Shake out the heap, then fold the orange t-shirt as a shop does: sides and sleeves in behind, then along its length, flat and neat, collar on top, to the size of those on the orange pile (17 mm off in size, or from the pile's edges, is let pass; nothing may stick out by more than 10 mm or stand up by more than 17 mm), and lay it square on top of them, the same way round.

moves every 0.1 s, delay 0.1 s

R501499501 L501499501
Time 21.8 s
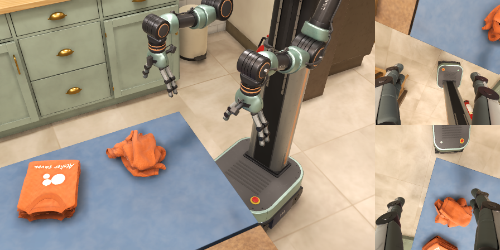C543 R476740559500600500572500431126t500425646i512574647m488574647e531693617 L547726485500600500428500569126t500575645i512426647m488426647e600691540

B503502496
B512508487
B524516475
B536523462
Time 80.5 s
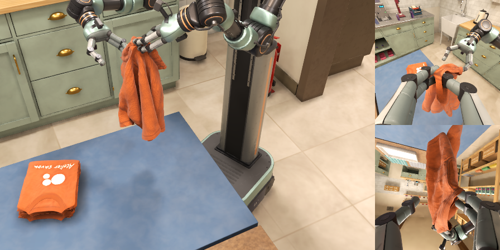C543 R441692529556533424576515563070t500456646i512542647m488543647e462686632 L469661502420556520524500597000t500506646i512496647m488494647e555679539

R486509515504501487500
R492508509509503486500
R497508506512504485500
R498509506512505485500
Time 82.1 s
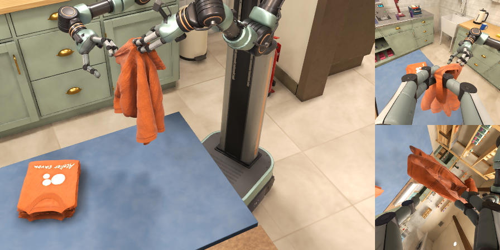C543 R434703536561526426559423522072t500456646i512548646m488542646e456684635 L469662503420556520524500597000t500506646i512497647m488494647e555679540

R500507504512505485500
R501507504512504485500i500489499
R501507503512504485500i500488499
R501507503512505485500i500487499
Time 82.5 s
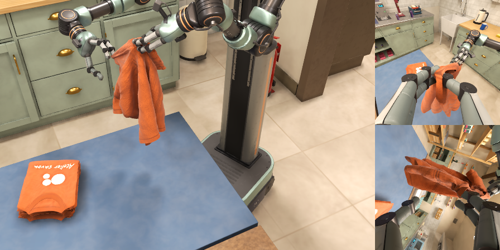C543 R434706536562525425541409504072t500456646i512548646m488543646e456684635 L469662503420556520524500597000t500506646i512497647m488494647e555679540

R501507502512505484500i500486499
R501507503512505484500i500485499
R501507502512504485500i500485499
R501507502513504485500i500485499
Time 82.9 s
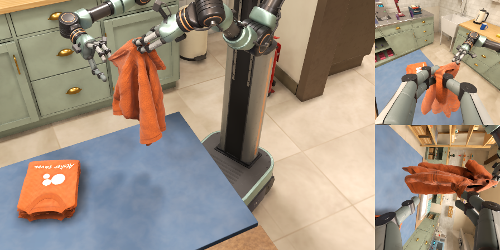C543 R434708536562524425520403486072t500456646i512546647m488543646e457684634 L469662502420556520524500597000t500506646i512497647m488494647e555679540

R501506502513503484500i500484499
R501507503513503484500i500484498
R501507503512503485500i500483498
R501507503513504485500
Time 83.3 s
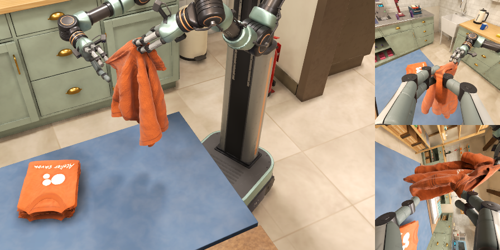C543 R434710536563523426498405469071t500456646i512546647m488543646e456683633 L469662502420556520524500597000t500506646i512497647m488494647e555679540

R501507502513504484500i500482498
R501507502513504484500
R501507503513504484500i500481498
R500508503514504485500
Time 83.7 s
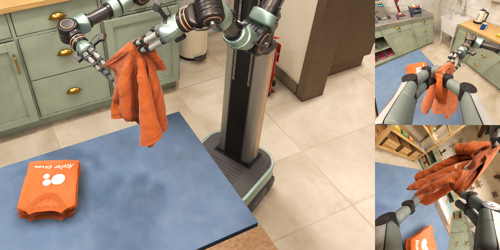C543 R434712536564522427476415454071t500456646i512545647m488543646e456683631 L469662503420556520524500597000t500506646i512497647m488494647e555679540

R500509503514504484500i500481497
R500509504514505484500i500481497
R501509504514505483500
R500509504514505484500i500480497
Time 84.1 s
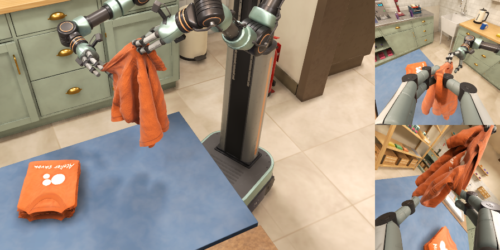C543 R435713536565520427456431442071t500456646i512544647m488543646e455682629 L469663503420557520524500597000t500506646i512497647m488494647e554679540

R500509504514505484500
R500510504515505483500
R500510504515505483500i500482496
R499511504516506483500
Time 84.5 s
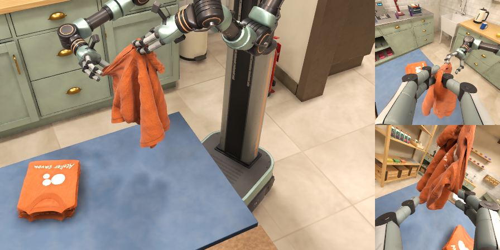C543 R435716536566519427441454434066t500456646i512534646m488543646e455681628 L469662503420556520524500597000t500506646i512497647m488494647e554679540

R501506502514505483500i500498499
R504502499513505484500i500512502
R504502498513504484500i500515503
R504503499512504485500i500511502
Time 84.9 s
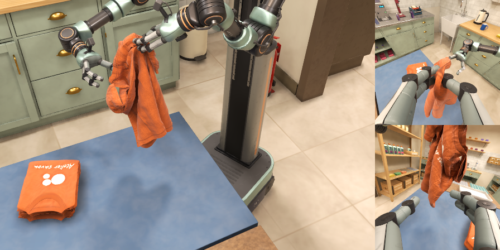C543 R435718536565518427429482432067t500456646i512537646m488543646e455681627 L470661502419556520524500597000t500506646i512497647m488494647e555679539

R503502499510503488500
R503501500507502491500i500503500
R502499500
hold
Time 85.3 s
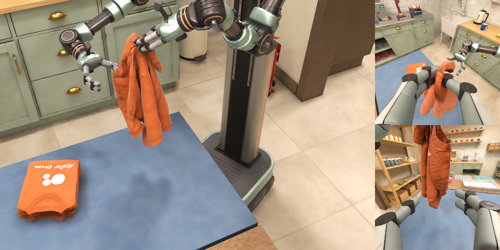C543 R436719535566517426425500434070t500456646i512543647m488543646e455680626 L470661502419556520524500597000t500506646i512497647m488494647e555679539

R502499501501500500500
hold
hold
hold
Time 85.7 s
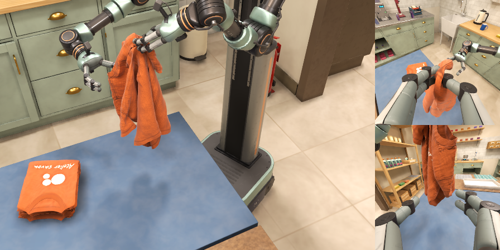C543 R436719535566517426425500434070t500456646i512543647m488543646e455681626 L470661502419556520524500597000t500506646i512497647m488494647e555679539

hold
hold
hold
hold
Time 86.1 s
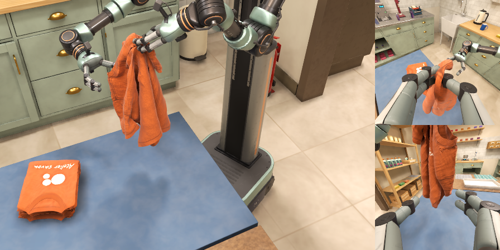C543 R436719535566517426425500434070t500456646i512543647m488543646e455681626 L470661502419556520524500597000t500506646i512497647m488494647e555679539

hold
hold
hold
hold
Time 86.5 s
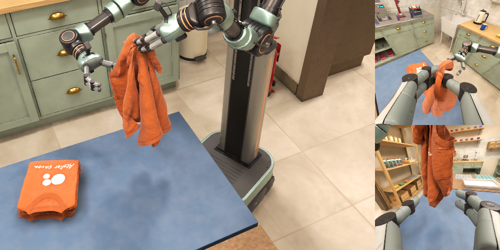C543 R436719535566517426425500433070t500456646i512543647m488543646e455681626 L470661502419556520524500597000t500506646i512497647m488494647e555679539

hold
hold
hold
hold
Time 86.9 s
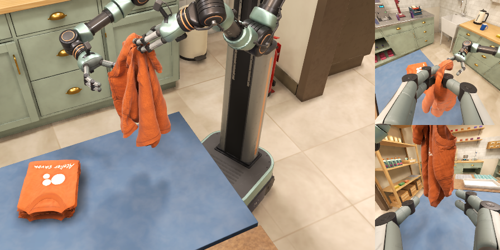C543 R436719535566517426425500433070t500456646i512543647m488543646e455681626 L470661502419556520524500597000t500506646i512497647m488494647e555679539

hold
hold
hold
hold
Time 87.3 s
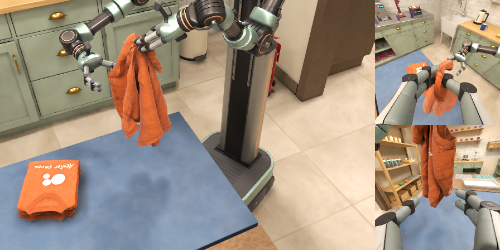C543 R436719535566517426425500434070t500456646i512543647m488543646e455681626 L470661502419556520524500597000t500506646i512497647m488494647e555679539

hold
hold
hold
hold
R503498501 L503500502498502500500
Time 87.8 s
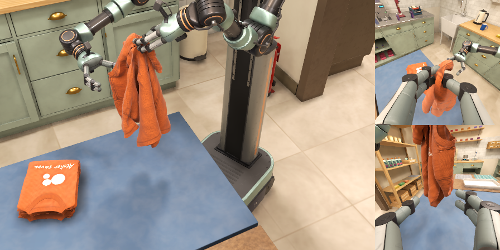C543 R436719535566517426425500434070t500456646i512543647m488543646e455681626 L470661502419556520524500597000t500506646i512497647m488494647e555679539

R504498502500498501500 L504500503497503501500
R505499504500496501500 L506501504495505502500
R506498504500496501500 L508502505493507503500
R507499505500496501500 L509503506492509503500
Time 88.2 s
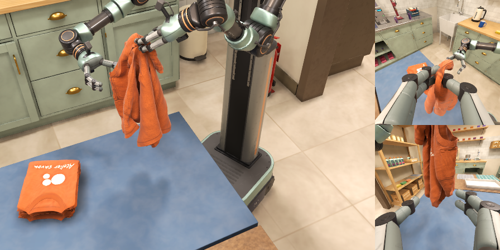C543 R437719536568518429428500431070t500456646i512543647m488543646e455680626 L471662503420555521530508595000t500506646i512497647m488494647e557680539

R508499505500495501500 L509503506492509503500
R507499505500495501500 L508503506493508503500
R507499505501495500500 L508503506493508503500
R507499505501495501500 L508502506493508503500
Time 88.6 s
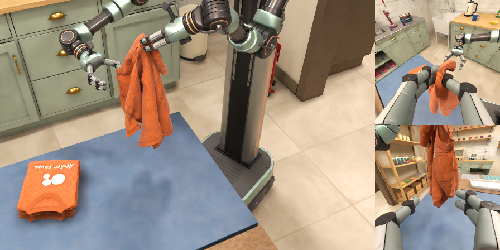C543 R440720538573519434433500426070t500456646i512543647m488543646e454680625 L474664506420554525541519589000t500506646i512498647m488494647e560682540

R507498504500495501500 L508502506492508503500
R507498504500495501500 L508503506492508503500
R508498505501495501500 L508503506492509503500
R508499505501495501500 L508502505493508503500
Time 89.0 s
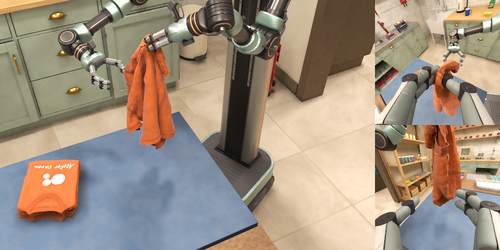C543 R442720540577520439438499421070t500456646i512543647m488543646e454679624 L477665508421554528550530581000t500506646i512498647m488494647e562683540

R508499505500495501500 L508502506493508503500
R507499505500495500500 L508503506492508503500
R507499505501495500500 L508503506492509503500
R507499505501495501500 L508502506493508503500
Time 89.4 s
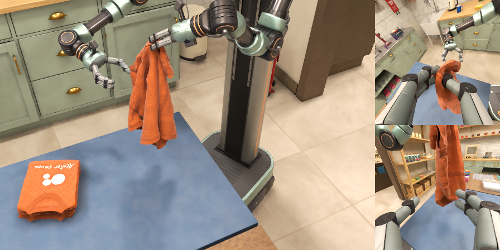C543 R445720542581521446445500417070t500456646i512543647m488543646e454678622 L480667510422554532558542570000t500506646i512498647m488494647e565684540

R507498505500495501500 L508502505493508503500
R507498505500495501500 L508503506492508503500
R507499505500496501500 L508503506492508503500
R507499505500496501500 L508503506492508503500
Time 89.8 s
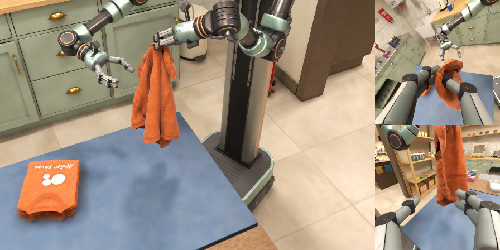C543 R448720543584523451450499413070t500456646i512543647m488543646e454678621 L483668512424554535563552558000t500506646i512498647m488494647e568685541

R507499505501495501500 L508502506492509503500
R507498504501495501500 L508502506492509503500
R507499505500495501500 L508502506493508503500
R508499505500495501500 L508503506493508503500
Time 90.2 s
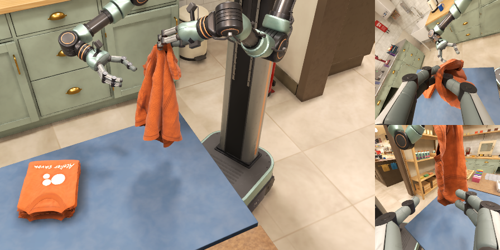C543 R450720545587524457456499410070t500456646i512543647m488543646e455678620 L486670514425555538567559545000t500506646i512498646m488494647e570686541

R508499505500495501500 L508503506493508503500
R508499505501495501500 L508502506492508503500
R507499505501495501500 L508502506492508503500
R507498505500495500500 L508502506492508503500
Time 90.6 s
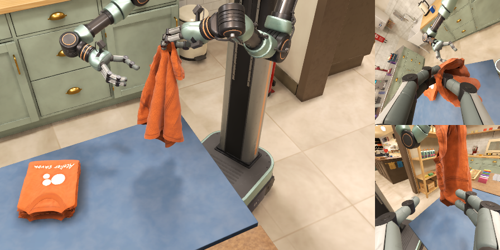C543 R452720547590525464462499407070t500456646i512543647m488543646e455678619 L489671516427556540568566531000t500506646i512498646m488494647e572687541

R506498505500496500500 L507503506493508502500
R506499504501496501500 L506502505494507502500
R505499503 L505501504496505502500t500471481
hold
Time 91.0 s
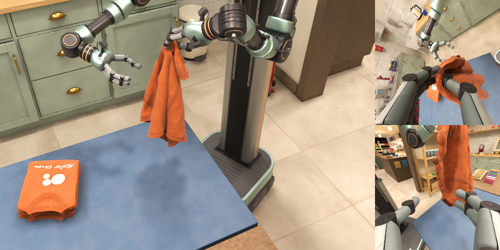C543 R454720548591526468467500406070t500456646i512543647m488543646e456677618 L491672518430557542568571519000t500506646i512498646m488494647e573688542

hold
L501499501499500500500
hold
hold
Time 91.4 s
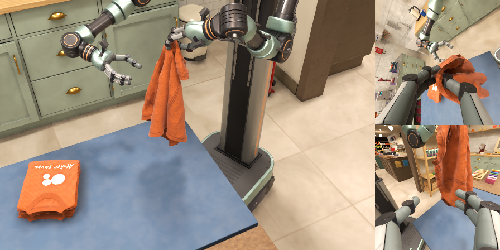C543 R455720548591526468467500405070t500456646i512543647m488543646e456678618 L491673518430558542568571517000t500506646i512498646m488494647e573688542

hold
hold
hold
hold
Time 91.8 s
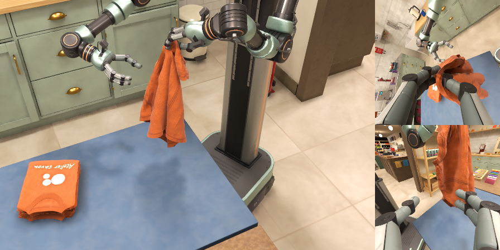C543 R455720548591526468467500406070t500456646i512543647m488543646e456678618 L491673518430558542568571517000t500506646i512498646m488494647e573688542

hold
hold
hold
hold
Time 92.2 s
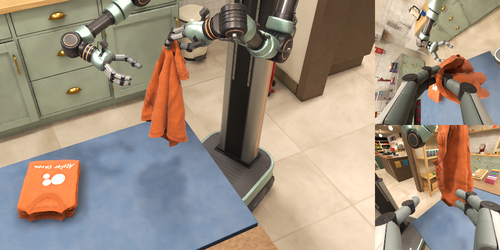C543 R454720548591526468467500406070t500456646i512543647m488543646e456678618 L491673518430558542568571517000t500506646i512498646m488494647e573688542

hold
hold
hold
hold
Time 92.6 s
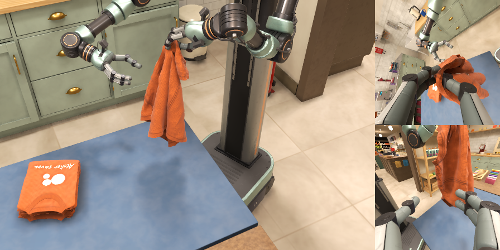C543 R455720548591526468467500406070t500456646i512543647m488543646e456678618 L491673518430558542568571517000t500506646i512498646m488494647e573688542

hold
hold
R506501499499501499500
R512503496499503498500
R519506493498506497500
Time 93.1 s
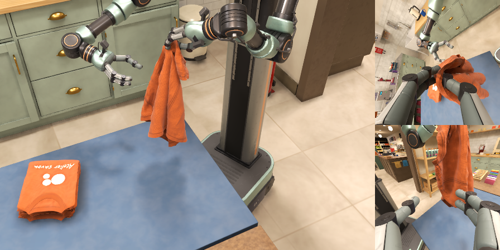C543 R456721547591525467466500406070t500456646i512543647m488543646e457679619 L491673518430558542568571517000t500506646i512498646m488494647e573688542

R523508492498508496500
R521507493498508496500
R516505495499506497500
R508501497
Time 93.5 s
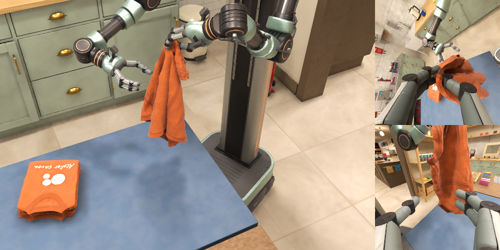C543 R465724543588519457456500410070t500456646i512543647m488543646e464685623 L491673518430558542568571517000t500506646i512498646m488494647e573688542

R503500500500501499500
hold
hold
hold
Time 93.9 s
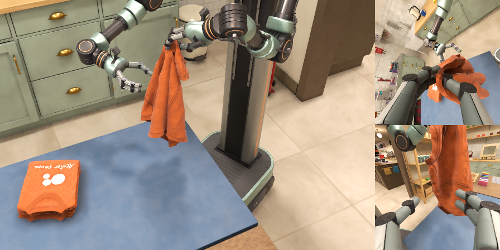C543 R465724543588519456456500410070t500456646i512543647m488543646e465685623 L491673518430558542568571517000t500506646i512498646m488494647e573688542

hold
hold
hold
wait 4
R503500502500503500500
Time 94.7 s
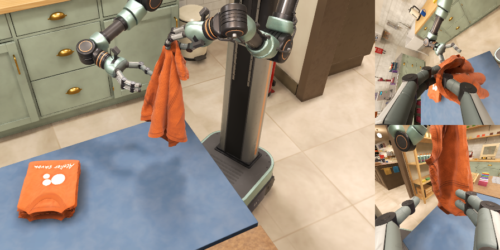C543 R465724543588519456456500410070t500456646i512543647m488543646e465685623 L491673518430558542568571517000t500506646i512498646m488494647e573688542

R504500504500505500500
R506501506500508500500
R507501507499510500500
R509502508499512500500
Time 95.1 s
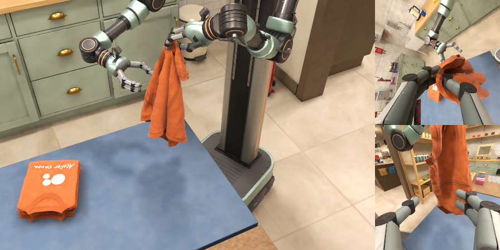C543 R466725544584519449448500414070t500456646i512543647m488543646e470690631 L491673518430558542568571517000t500506646i512498646m488494647e573688542

R509502508500512500500
R509502507500512499500
R508502507499512499500
R508503507499512500500
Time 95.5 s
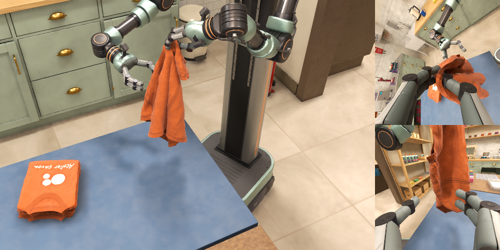C543 R469726547574518435434500425070t500456646i512543647m488543646e478695643 L491673518430558542568571517000t500506646i512498646m488494647e573688542

R508502507500511500500
R507501506500510500500
R506500505500507499500
hold
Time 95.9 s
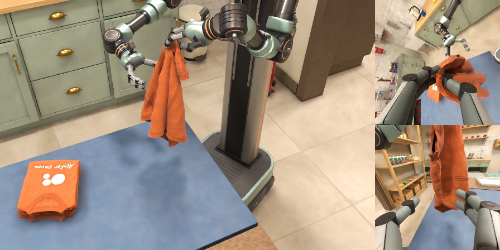C543 R472727549563518425424500435070t500456646i512543647m488543646e485697652 L491673518430558542568571517000t500506646i512498646m488494647e573688542

R502500501499501500500
hold
hold
hold
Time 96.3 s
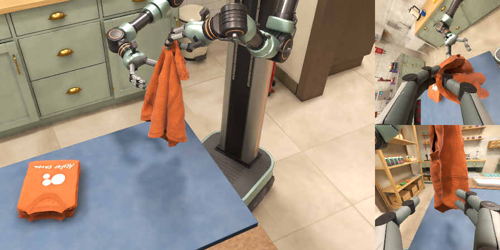C543 R472727549562517424422500437070t500456646i512543647m488543646e486697652 L491673518430558542568571517000t500506646i512498646m488494647e573688542

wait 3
R500499501
Ri500499500m500499501
R501500498500499500500t500509500i500491500m500490501
R503501495500498500500t500504499i500497500m500497500
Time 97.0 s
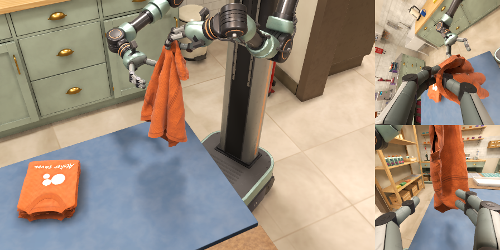C543 R472727549563517424423500436066t500457646i512541647m488541647e486697652 L491673518430558542568571517000t500506646i512498646m488494647e573688542

R505502490500496500500t500514498i500489499m500489499
R507503486500494500500t500505500i500495500m500495500
R508503484500493500500t500504500i500495500
R510504484501492500500t500508499i500493499m500493499
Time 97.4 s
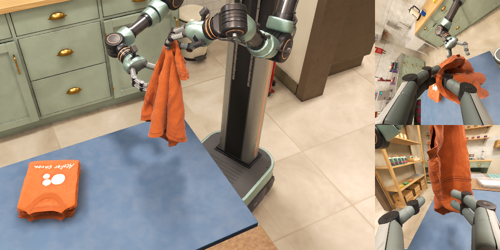C543 R474729543568517429428500431049t500467645i512533647m488533647e484696643 L491673518430558542568571517000t500506646i512498646m488494647e573688542

R512503486501494500500t500501500i500499500m500499500
R513503487500496500500t500499500
R514503489t500496501
R514502488
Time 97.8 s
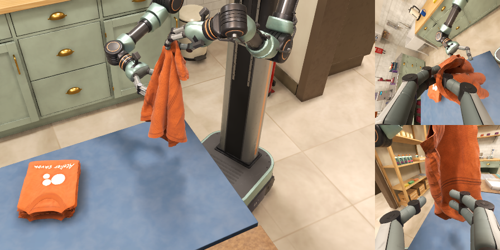C543 R479731538573517433432500426046t500468645i512532646m488531647e485695635 L491673518430558542568571517000t500506646i512498646m488494647e573688542

R513502490m500501500
R511501492
R506500496
hold
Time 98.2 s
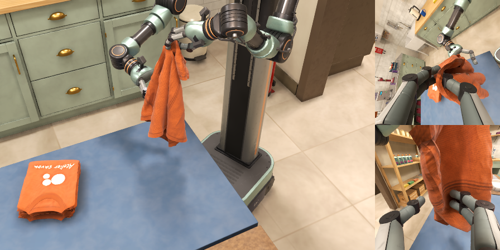C543 R484732534573517433432500426048t500467646i512532646m488532647e487695633 L491673518430558542568571517000t500506646i512498646m488494647e573688542

hold
R501499501
hold
hold
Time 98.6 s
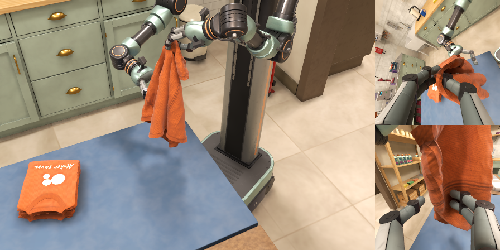C543 R484732534572517433432500426048t500467646i512532646m488532647e487695633 L491673518430558542568571517000t500506646i512498646m488494647e573688542

hold
hold
hold
hold
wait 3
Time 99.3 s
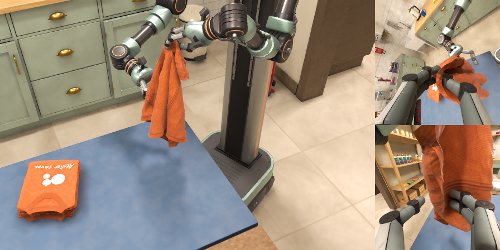C543 R484732534572517433432500426048t500467646i512532646m488532647e487695633 L491673518430558542568571517000t500506646i512498646m488494647e573688542

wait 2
R501498500t500503500i500498500m500497500
R501496500t500505500i500495500m500495500
Rt500505500m500495500
Rt500505500i500495500m500495500
R501499501t500505500i500495500m500495500
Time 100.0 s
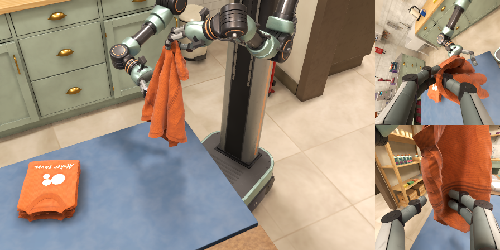C543 R484731533572517433432500426039t500471646i512528646m488527647e487695633 L491673518430558542568571517000t500506646i512498646m488494647e573688542

Rt500505500i500495500m500495500
Rt500505500i500495500m500495500
Rt500505500i500495500m500495500
Rt500505500i500495500m500495500
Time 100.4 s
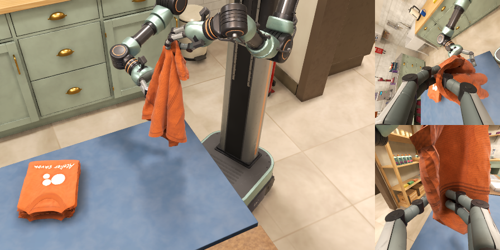C543 R484731533572517433432500426028t500477646i512522646m488522647e488695632 L491673518430558542568571517000t500506646i512498646m488494647e573688542

R501499501t500505500i500495500m500495500
Rt500505500i500495500m500495500
Rt500505500i500495500m500495500
Rt500505500i500495500m500495500
